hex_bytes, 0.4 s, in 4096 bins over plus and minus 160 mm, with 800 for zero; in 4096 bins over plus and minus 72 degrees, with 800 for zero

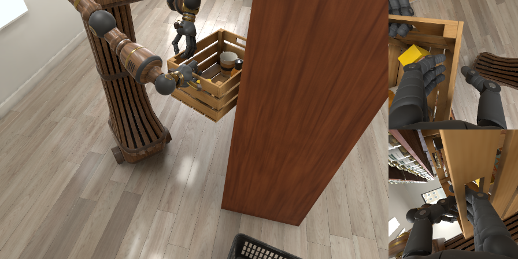R 3 671 963, 47 31 83, -31 94 -18, 0, tips 0 -4 141, 23 2 146, 0 8 147, -23 12 148. L -61 682 1106, -22 86 -47, -80 12 59, 30, tips 0 25 145, 23 -23 147, 0 -23 146, -23 -23 146. Camera 1715, 0 74 68, 100 0 0

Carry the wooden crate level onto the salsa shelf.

800800800800800800FFF80077984680084D82980084E8208008508227B681A874800800800C2D800800800800800800800800800800800800
